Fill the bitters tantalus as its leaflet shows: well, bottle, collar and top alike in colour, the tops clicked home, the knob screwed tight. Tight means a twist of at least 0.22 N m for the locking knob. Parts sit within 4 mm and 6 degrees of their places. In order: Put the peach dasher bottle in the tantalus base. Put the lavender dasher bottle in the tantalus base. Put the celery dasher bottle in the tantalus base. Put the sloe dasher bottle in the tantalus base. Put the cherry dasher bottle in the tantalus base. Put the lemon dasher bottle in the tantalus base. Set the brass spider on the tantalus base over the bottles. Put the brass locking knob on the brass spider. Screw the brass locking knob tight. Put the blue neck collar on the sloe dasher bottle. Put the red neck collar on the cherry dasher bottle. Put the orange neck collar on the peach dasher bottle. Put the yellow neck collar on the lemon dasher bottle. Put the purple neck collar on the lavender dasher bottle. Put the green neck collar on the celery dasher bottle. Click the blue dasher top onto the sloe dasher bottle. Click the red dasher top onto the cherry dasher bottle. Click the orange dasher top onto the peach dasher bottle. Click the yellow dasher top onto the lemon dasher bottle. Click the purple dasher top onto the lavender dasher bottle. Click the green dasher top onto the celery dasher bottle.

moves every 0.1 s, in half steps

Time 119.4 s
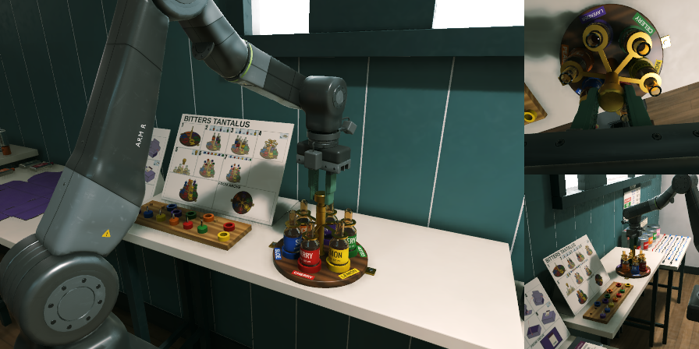C521 R529584431500600500563500423031e464479384

R498496498500610500500
R496496498500612500500
R496496498500612500500
R496496498500610500500
R498496498500610500500
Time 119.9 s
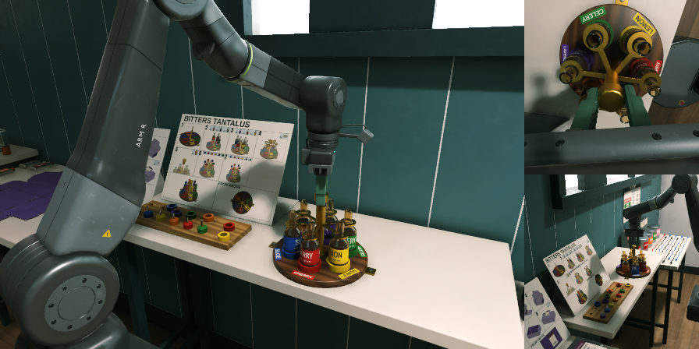C521 R529584431500600500465500406031e464479384

R498496498500610500500
R498496498500610500500
R498496498500610500500
R496496498500604500500
R496498498500566500500
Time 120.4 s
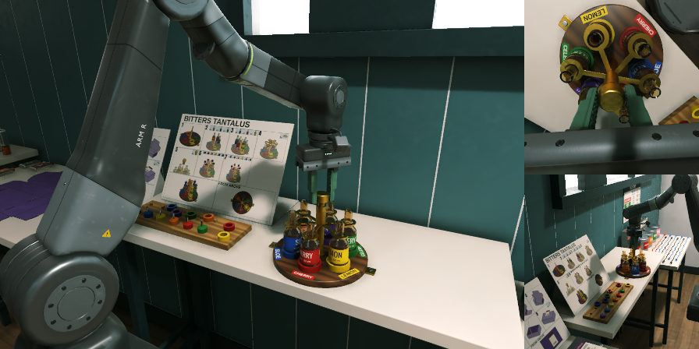C521 R529584431500600500402500479032e464479384

R496498500500526500500
hold
hold
R498498498500518500500
R498498498500534500500
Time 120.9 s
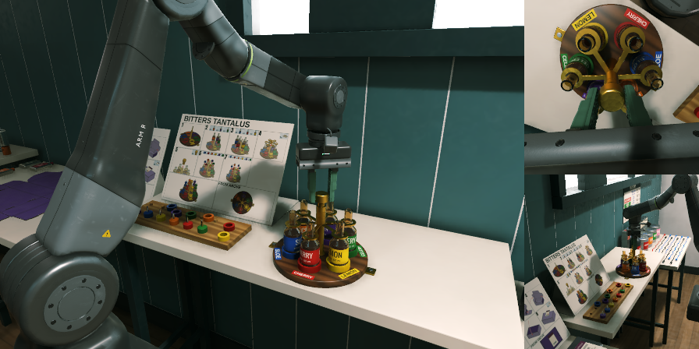C521 R529584431500600500400500495031e464479384

R498498500500528500500
hold
hold
R498498500502532500500
R498498500502556500500
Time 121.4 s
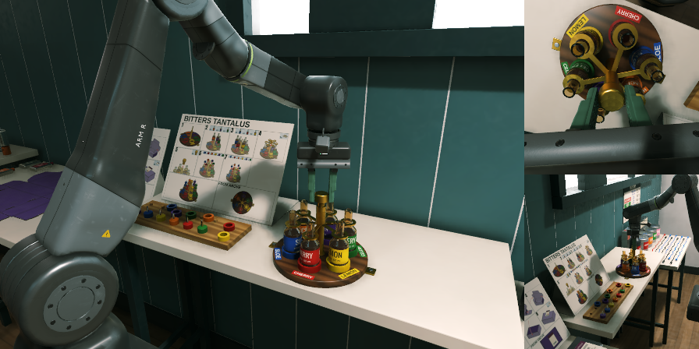C521 R529584431500600500401500516031e464479384

R498498498500542500500
hold
hold
hold
R496500498500502500514
hold
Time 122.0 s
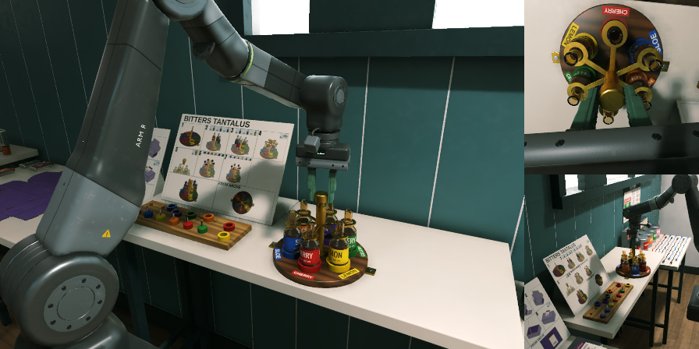C521 R529584431500600500406500533031e464479384

hold
hold
hold
hold
R498486500
R496464500
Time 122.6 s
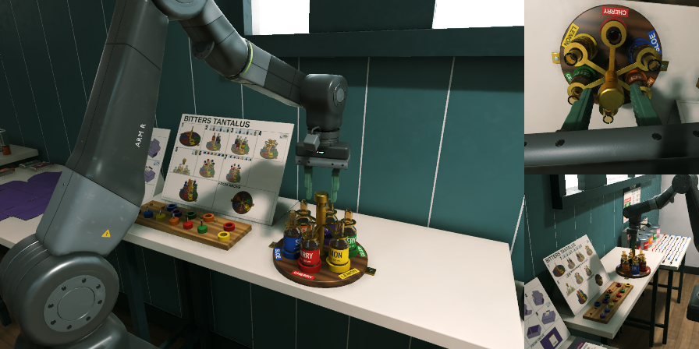C521 R529582431499600500406499534045e464479384

R479450511500496498500
R450452529500490500500
R425468543500484500497
R414490550500480500500
R412508552500476500500
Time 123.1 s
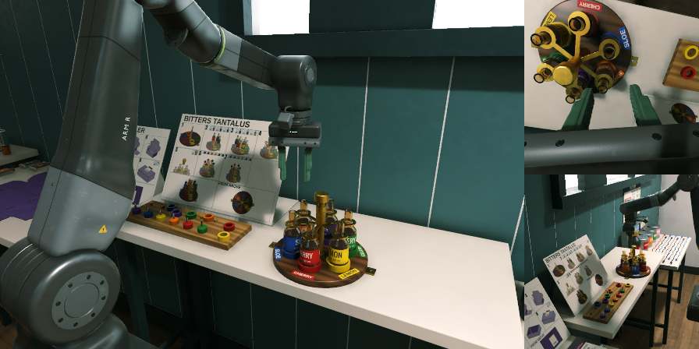C521 R513575441500600500402500521042e455475382

R412520552500476500500
R412524550500476502500
R412524550502476502500
R412526550502478500500
R412526550500478500500
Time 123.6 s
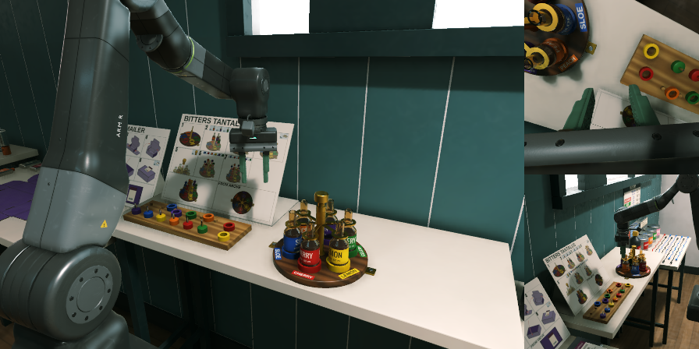C521 R489582455500600500400500499042e446475388

R412526550500476500500
R414524550502476502500
R414524550502478502500
R414526550500478500500
R412526550500476500500
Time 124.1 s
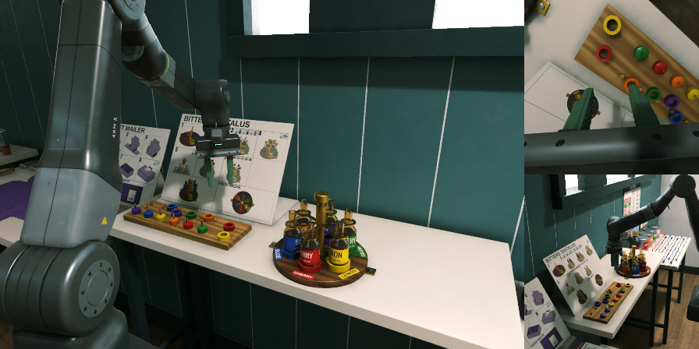C521 R466589470500600499403500477042e438479397

R414526550502476500500
R414526550502478502500
R414526550500478502500
R414526550500476500500
R415528548502476500500
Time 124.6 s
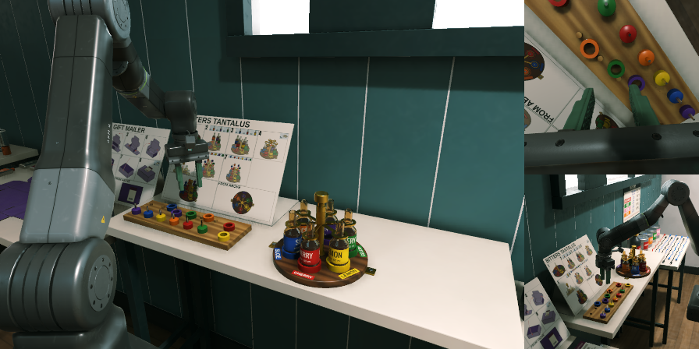C521 R445596483500600499409500458042e428485408

R419530547502478502500
R427534543500480502500
R442538534500484500500
R458538521502492500500
R477530510
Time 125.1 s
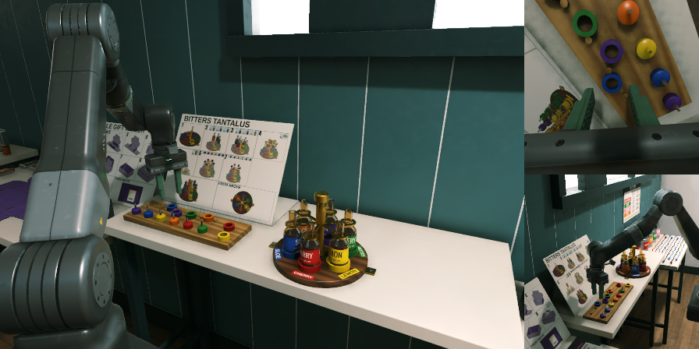C521 R426607494500600500417500444042e419494418

R492518503
R500508500
hold
R502500496
hold
hold
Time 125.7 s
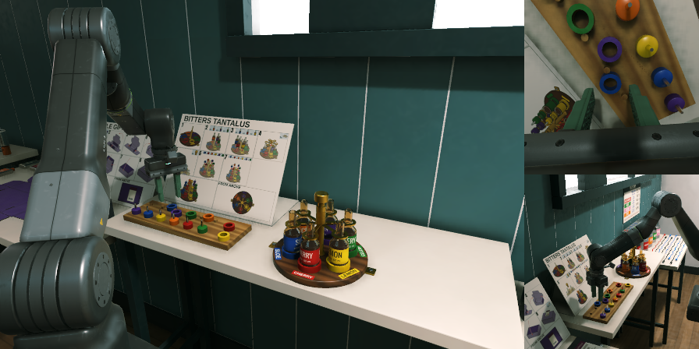C521 R426609494500600500417500444042e419495420

R500498498500498500500
R500502498
R502520498500500500500
R502540496
R502542496
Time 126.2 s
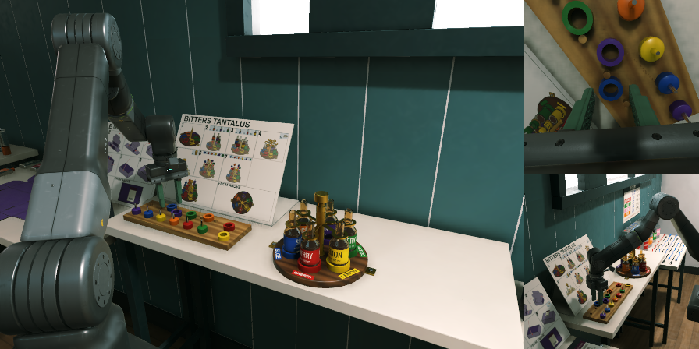C521 R426615494500600499417500444042e419497422

R502528496
R502512498
hold
R500498498
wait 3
R502498498
hold
R502498496
hold
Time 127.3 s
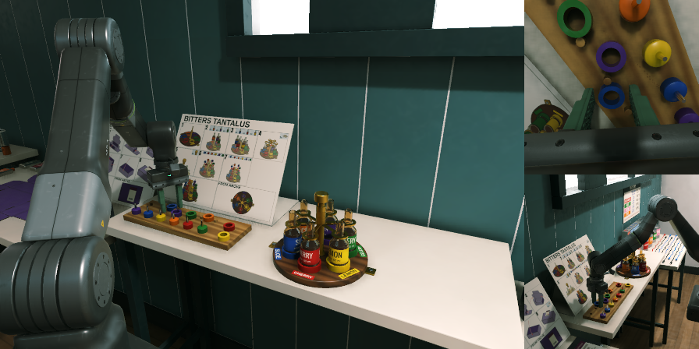C521 R426618494500600500417500444042e418499424

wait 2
R500498498500500500460
R500498498500500500460
R502498498500500500460
hold
R500498498500500500463
hold
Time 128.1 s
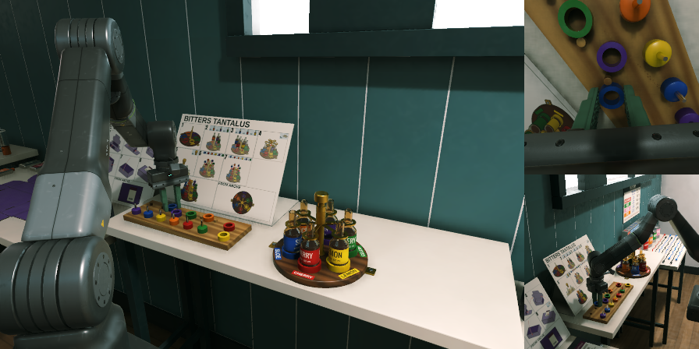C521 R426618494500600499417500444029e419499424

R502486496
R509462493
R525444480
R551438461
R572442445
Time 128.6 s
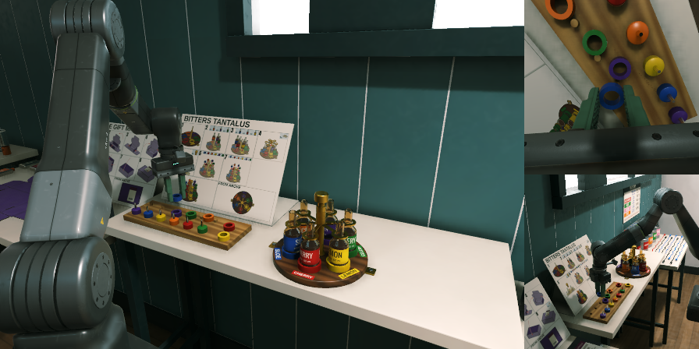C521 R434606489500600500417500444028e422493417

R582450439
R584458438
R584462438
R585462436
R585462436
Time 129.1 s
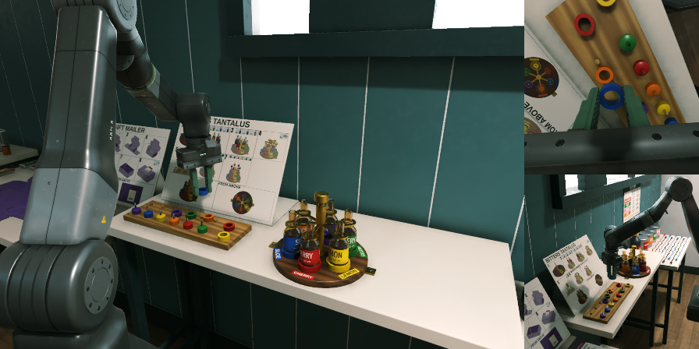C521 R457595472500600500417500444028e433482403

R585462436
R585464436
R585464436
R585462436
R585462436
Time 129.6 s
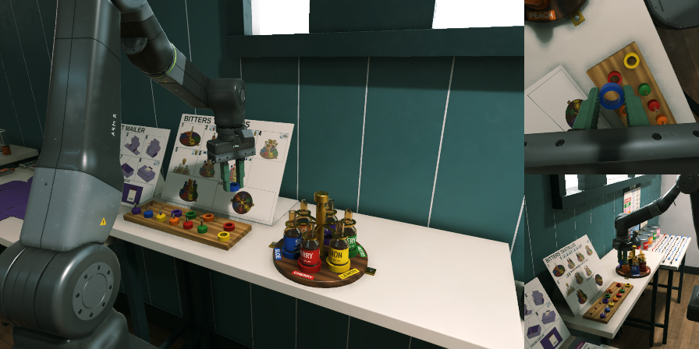C521 R480585455500600500417500444028e441475390

R585464436
R584464438
R582464437
R582468437
R582474437
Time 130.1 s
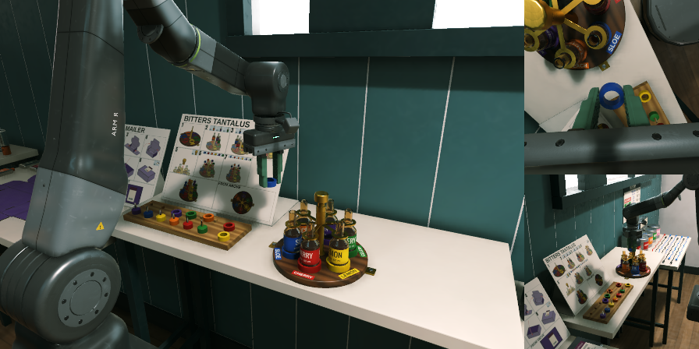C521 R503576438500600500417500444028e448472380

R572486445
R553504458
R532516474
R513516489
R502508496
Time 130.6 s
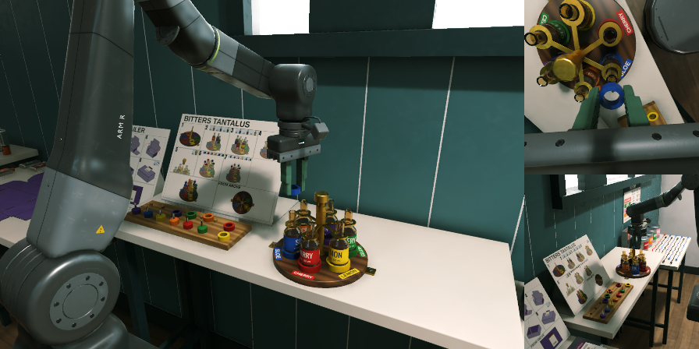C521 R514578430500600499417499444028e453473378

hold
R498500500
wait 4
R496498500
hold
hold
R498500498
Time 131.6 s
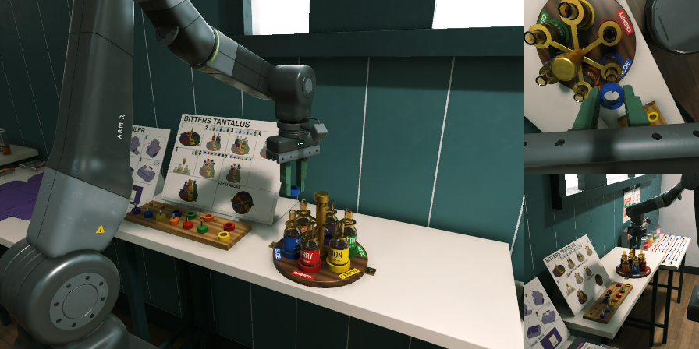C521 R513579430500600499417500444028e453473378

hold
R498502498
R498522498
R500544500
R500550500
R498544498
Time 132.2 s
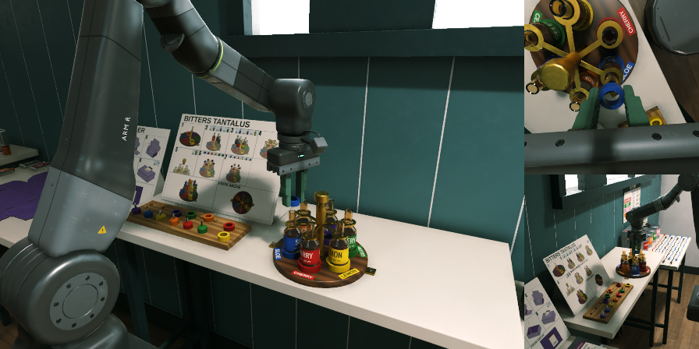C521 R513587430500600499417499444028e456475382

R498536498
R498530498
R498524498
R498524498
R498522500
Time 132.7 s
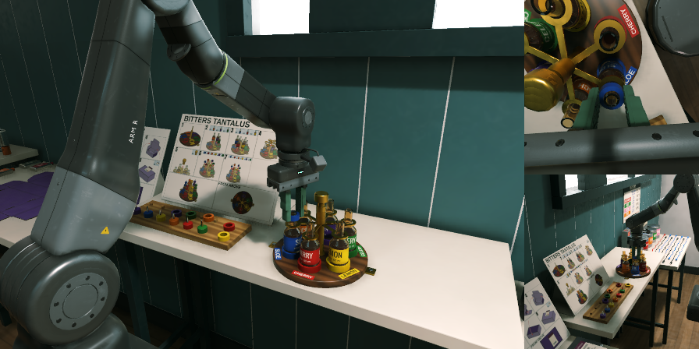C521 R513595430500600499417500444028e459477385

R498516500
R498508498
hold
hold
R498500498500500500515
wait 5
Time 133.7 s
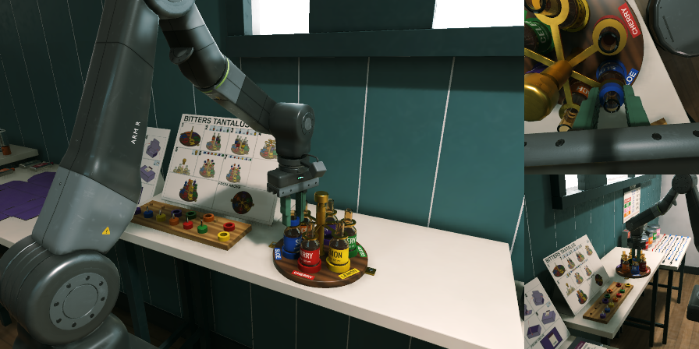C521 R513597430500600499417500444028e459478386

hold
hold
hold
hold
R496488504
R487470513
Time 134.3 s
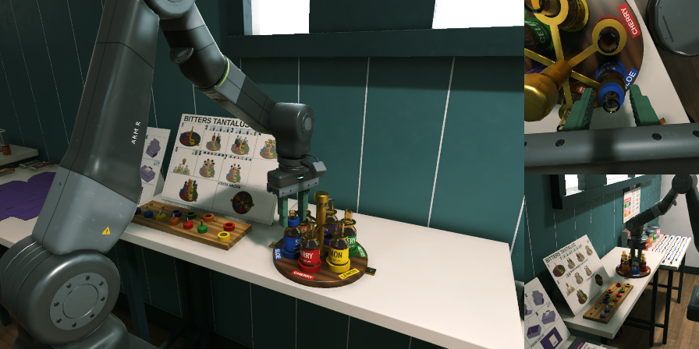C521 R513597431500600499417499444043e459478386

R466466530
R440480550
R421498565
R413514564
R414522560
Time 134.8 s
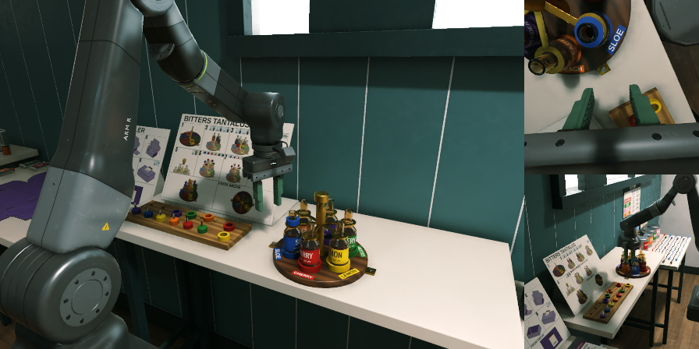C521 R497594444500600499417500444043e451477390

R414528558
R418532557
R422536553
R435538544
R454540529
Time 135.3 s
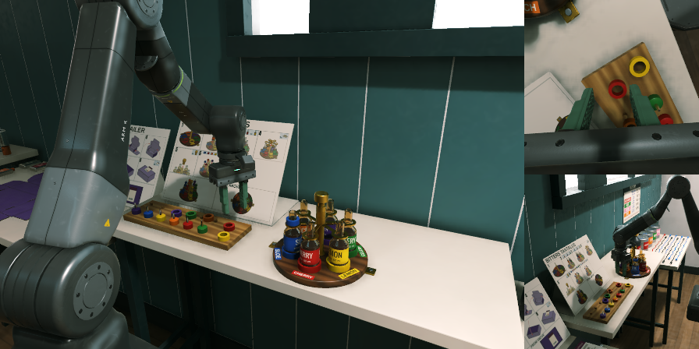C521 R476603459500600499417500444043e443481401

R475532516
R490520505
R496510500
hold
hold
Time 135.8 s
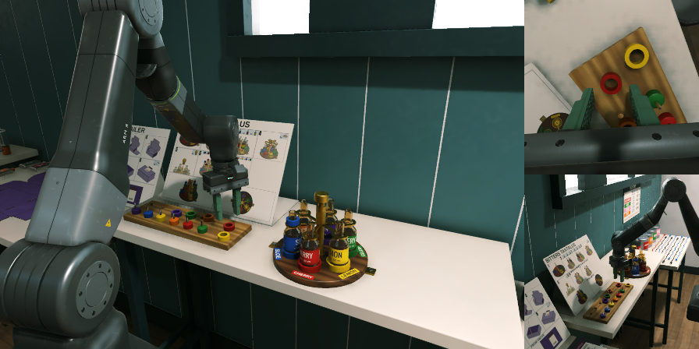C521 R472609462500600499417500444043e442484405

hold
hold
hold
R502498498
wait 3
R500522498502500500500
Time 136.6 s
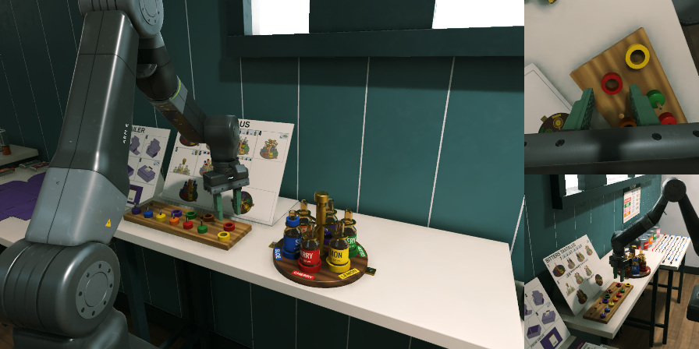C521 R473609462500600499417500444043e442484405

R500544496
R500544498
R498530498
R498514496
hold
